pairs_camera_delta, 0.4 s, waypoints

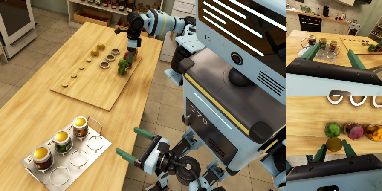R -70 -213 1136, -15 70 69, 2 -70 71, 52. L -48 149 680, -85 -34 40, 53 -54 66, 92. Base. Camera 786, 16 -70 -70

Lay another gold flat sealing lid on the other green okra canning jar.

R: position x=-29 y=-1 z=+4 grip=-3 | L: rotation rx=+0.2 ry=+0.0 rz=+0.1 | base forward=+0 left=+0 turn_left=+0.0
